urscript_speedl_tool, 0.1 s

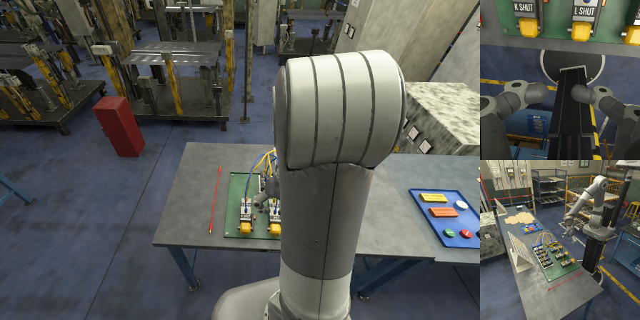R 122 676 402, -11 99 -12, 99 10 -5, 27, tips 0 -26 158, 30 125 157, 0 24 160, -30 125 157. Base. Head -13 45. Camera 904, 0 71 70, 100 0 0

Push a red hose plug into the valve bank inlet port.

speedl(in_tool([0.008, -0.225, 0.059, -0.10, 0.06, 0.06]), a=5)
rq_move(209)
set_thumb([0.000, 0.000, 0.000])
set_index([0.000, 0.000, 0.000])
set_middle([0.000, 0.000, 0.000])
set_ring([0.000, 0.000, 0.000])
set_base([0.000, 0.000, 0.00])
set_head([0.00, 0.00])
